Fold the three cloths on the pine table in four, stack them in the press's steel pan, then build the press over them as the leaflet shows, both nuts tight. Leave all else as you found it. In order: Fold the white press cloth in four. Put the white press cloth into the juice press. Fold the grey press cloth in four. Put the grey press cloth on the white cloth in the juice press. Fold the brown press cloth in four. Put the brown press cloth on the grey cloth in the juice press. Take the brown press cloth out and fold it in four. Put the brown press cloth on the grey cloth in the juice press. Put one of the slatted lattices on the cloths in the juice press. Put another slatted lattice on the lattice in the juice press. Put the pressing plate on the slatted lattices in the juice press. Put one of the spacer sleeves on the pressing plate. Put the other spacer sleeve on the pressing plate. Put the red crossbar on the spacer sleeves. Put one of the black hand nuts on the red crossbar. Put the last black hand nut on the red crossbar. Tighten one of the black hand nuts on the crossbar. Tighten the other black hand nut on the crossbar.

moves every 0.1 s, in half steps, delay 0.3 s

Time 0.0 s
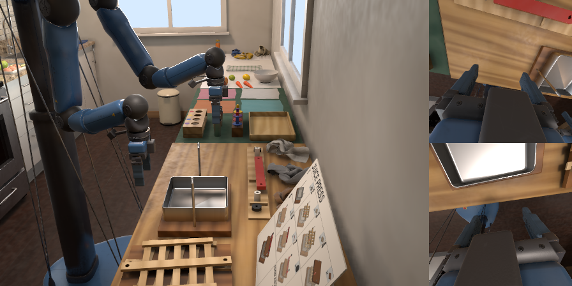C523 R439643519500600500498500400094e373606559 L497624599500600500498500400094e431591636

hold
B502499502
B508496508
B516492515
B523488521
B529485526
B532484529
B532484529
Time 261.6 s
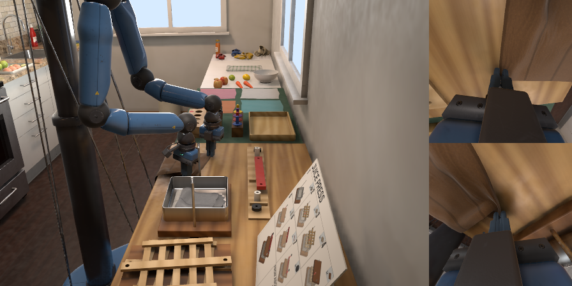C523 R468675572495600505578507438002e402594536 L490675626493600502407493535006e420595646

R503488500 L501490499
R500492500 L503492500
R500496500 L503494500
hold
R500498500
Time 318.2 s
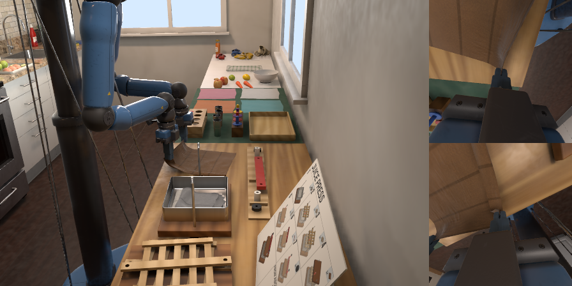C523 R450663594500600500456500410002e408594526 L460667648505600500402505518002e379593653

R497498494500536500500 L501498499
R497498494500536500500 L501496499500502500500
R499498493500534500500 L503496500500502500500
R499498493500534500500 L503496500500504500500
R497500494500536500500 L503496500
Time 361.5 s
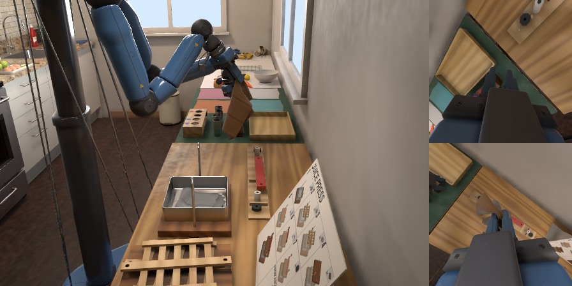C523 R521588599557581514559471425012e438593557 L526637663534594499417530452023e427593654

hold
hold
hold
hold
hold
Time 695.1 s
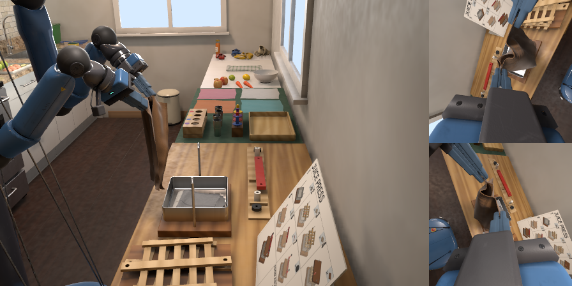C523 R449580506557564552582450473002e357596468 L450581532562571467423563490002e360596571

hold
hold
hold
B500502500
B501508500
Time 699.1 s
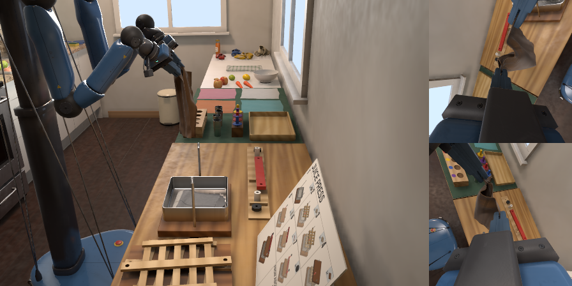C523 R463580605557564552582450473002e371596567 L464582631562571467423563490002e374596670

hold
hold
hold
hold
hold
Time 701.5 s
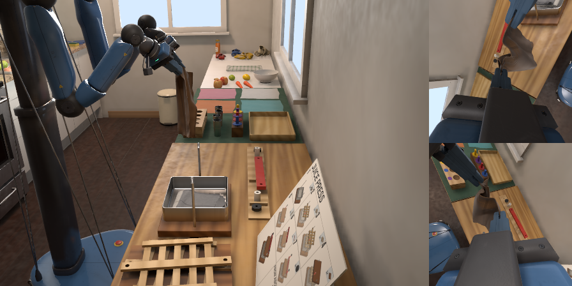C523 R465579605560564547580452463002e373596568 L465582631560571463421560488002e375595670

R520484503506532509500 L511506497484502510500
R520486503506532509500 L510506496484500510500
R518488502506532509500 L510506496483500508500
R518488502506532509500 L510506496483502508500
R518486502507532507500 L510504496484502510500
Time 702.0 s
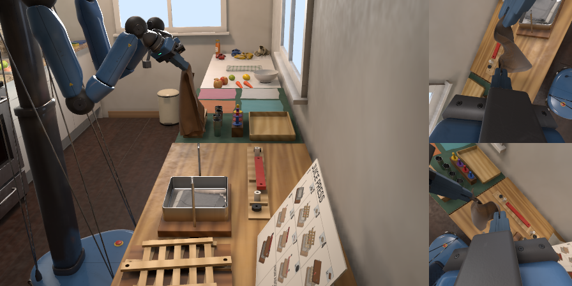C523 R472574606567568531568462437002e382594572 L469584630553569451416550479002e378595671

R517488503508530509500 L510504496484502510500
R517490503507530510500 L509504497483500508500
R518490502506532506500 L509504497483500508500
R517490503507532502500 L510504496484498507500
R516488502508532500500 L510504496484496507500
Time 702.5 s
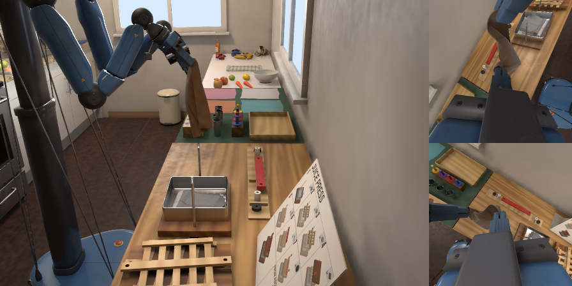C523 R476572607568571516550471419002e390591577 L472586629547565440412540474002e380595672

R516488502509532497500 L510502496484494507500
R516488502509532494500 L509502494486492505500
R516488502509532494500 L507504493486492505500
R517488500509532494500 L509504492484492507500
R517490500509532494500 L509504492484492507500
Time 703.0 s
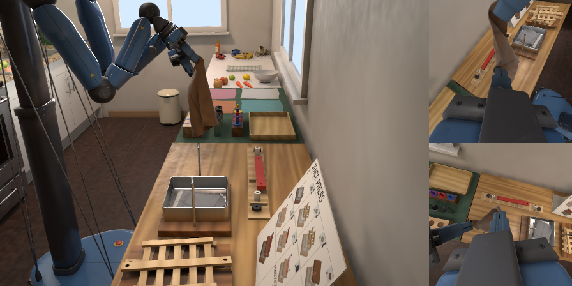C523 R482569608569572499520479404002e397588585 L475587627545557431411528465002e380595673

R517490500509532494500 L507504490486492505500
R516488502509532494500 L507506490486494505500
R514488500509532494500 L507506490486494505500
R514490500509534494500 L504506490487492507500
R516488499507534493500 L503506489486492508500
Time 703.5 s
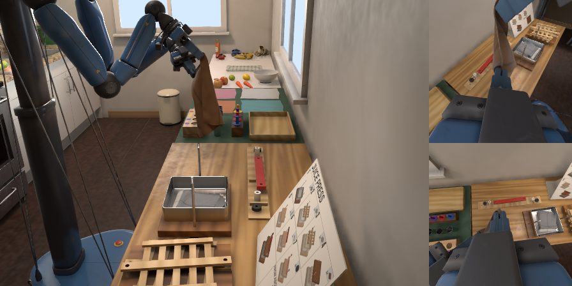C523 R486567608569571485493486401002e400585589 L477587625547550427412518455002e379595673

R516488499507532493500 L503506489487494507500
R513488499507528493500 L504508490489494505500
R513488499507526493500 L503508492490496507500
R510490499506520494500 L499508493491498506500
R507490499503514494500 L496508496496498504500
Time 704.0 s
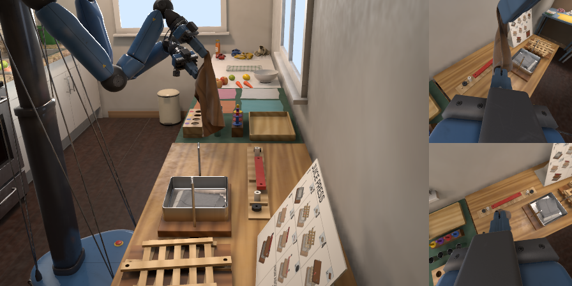C523 R489565609564570469461495408002e406580596 L480587621551540424415506447002e377595673

R504492499500508494500 L496510499
hold
hold
L493508501
hold
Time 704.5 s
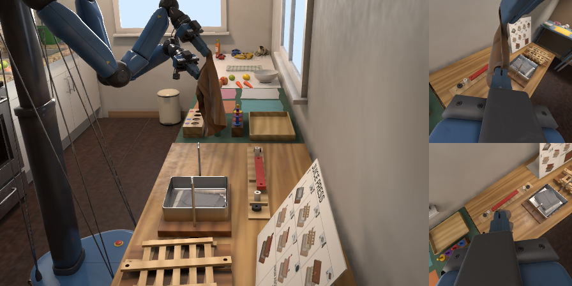C523 R491564609561570463448499414002e408578598 L481587620552536423417500444002e377595673

hold
hold
hold
hold
hold
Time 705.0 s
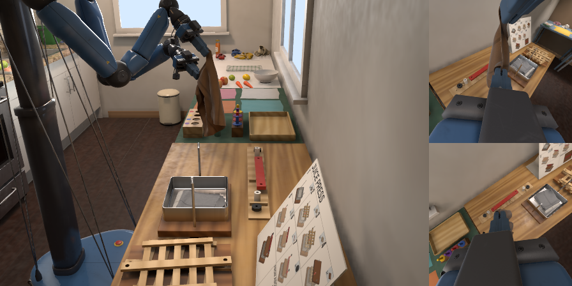C523 R491564609561570463448499414002e408578598 L481587620552536423417500444002e377595673

hold
hold
L494510503503500503510
L493510504503500503521
L490512510
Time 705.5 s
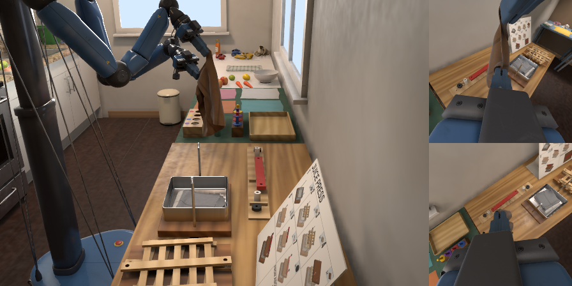C523 R491564609561570463448499414002e408578598 L481587620552536423417500444002e377595673

R501498499500500500500 L490506513501502499526
L488506517499500499500
L485510525497496497511
L478516538497492497500
R497500500 L469520546496492496511
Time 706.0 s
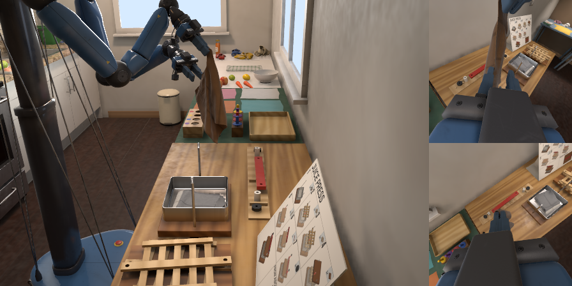C523 R491563609562569462448500415002e408578598 L480589621551537423417500445037e375596673

L467524549496492496500
L468528548494492497504
L470532540494492497500
L473534535496492496503
L475538532496492496500
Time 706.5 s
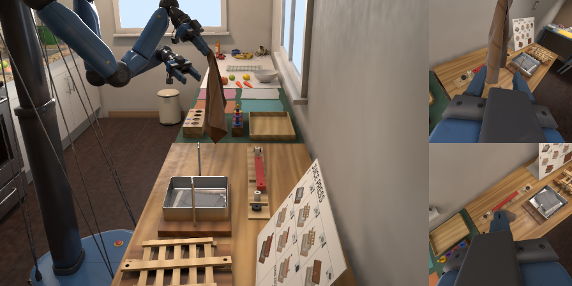C523 R491563609561570463448500415002e408578598 L473594632557533425420500439059e363596674

L477542531496492496500
L478540526496494496500
L481536521497494497504
L486530514496496499500
L490522510
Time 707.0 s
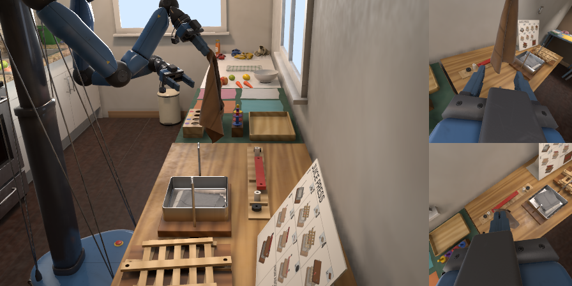C523 R491563609561570463448500415002e408578598 L466604642564527428425500434066e349595671

L494512506500498500500
L499504501
hold
hold
hold
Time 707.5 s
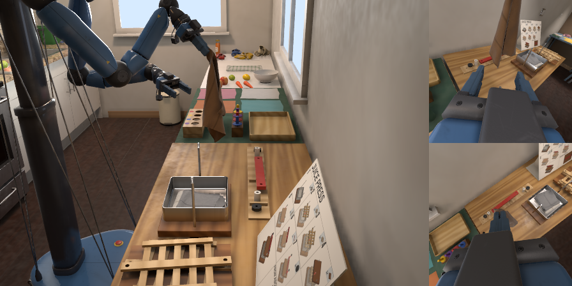C523 R491563609561570463448500415002e408578598 L462612646567524430428500431070e345594669

hold
hold
hold
hold
hold
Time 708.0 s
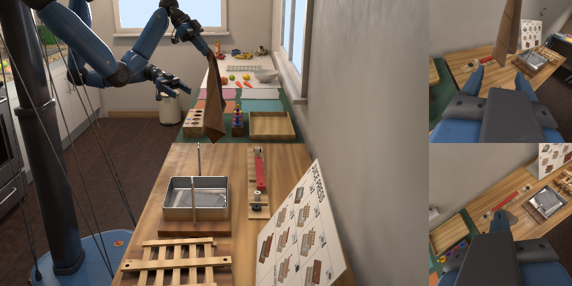C523 R491563609561570463448500415002e408578598 L462611646567524430428500431070e345594669

hold
hold
hold
hold
hold
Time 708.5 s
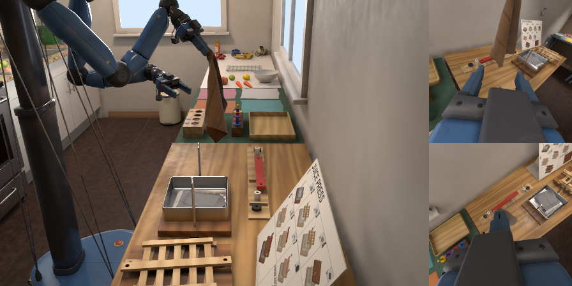C523 R491563609561570463448500415002e408578598 L462611646567524430428500431070e345594669

hold
hold
hold
hold
hold
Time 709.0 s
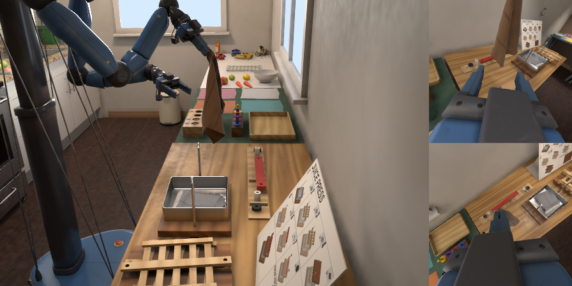C523 R491563609561570463448500415002e408578598 L462611646567524430428500431070e345594669

hold
hold
hold
hold
hold
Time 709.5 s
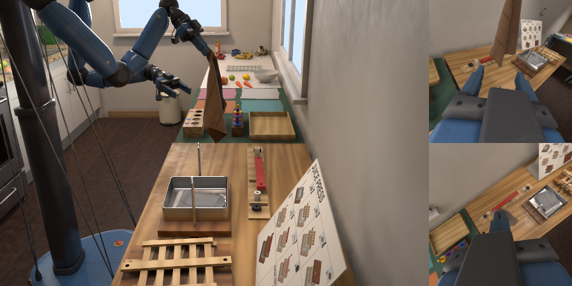C523 R491563609561570463448500415002e408578598 L462611646567524430428500431070e345594669

hold
hold
hold
hold
hold
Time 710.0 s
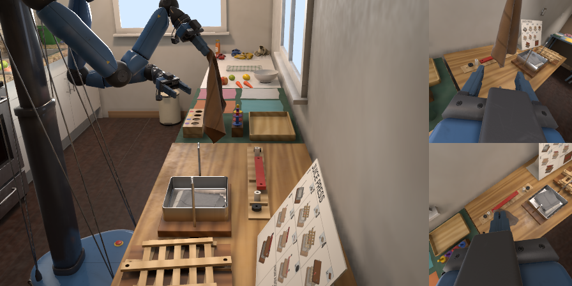C523 R491563609561570463448500415002e408578598 L462611646567524430428500431070e345594669

hold
hold
hold
hold
hold
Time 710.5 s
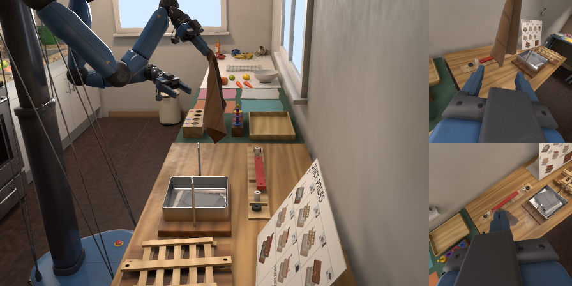C523 R491563609561570463448500415002e408578598 L462611646567524430428500431070e345594669

hold
hold
hold
hold
hold
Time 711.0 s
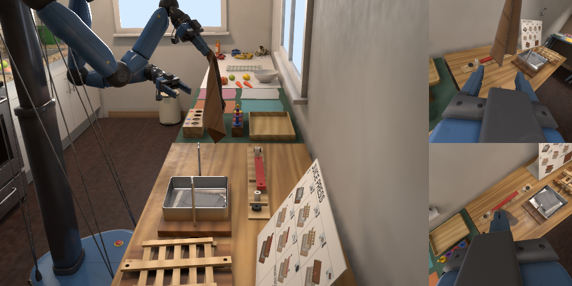C523 R491563609561570463448500415002e408578598 L462611646567524430428500431070e345594669

hold
hold
hold
hold
hold
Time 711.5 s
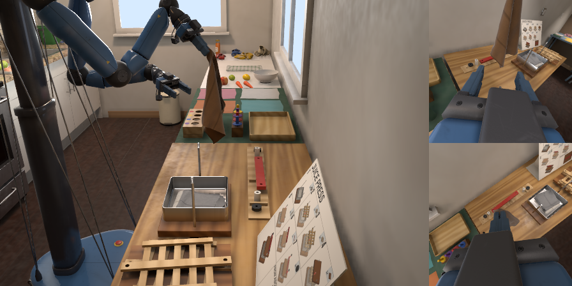C523 R491563609561570463448500415002e408578598 L462611646567524430428500431070e345594669

hold
hold
hold
hold
R499500499500494500500 L500500503500502500500
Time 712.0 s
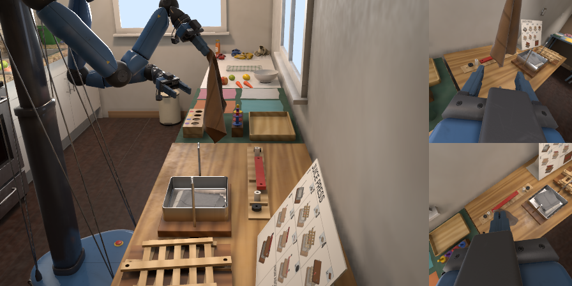C523 R491563609561570463448500415002e408578598 L462611646567524430428500431070e345594669

R499500499497486500500 L501500507500504500500
R499498496497480500500 L503500511500506500500
R497498494497476500500 L504500513500508500500
R496498493494474500500 L504500513500508500500
R497500494494472500500 L505500514501508501500
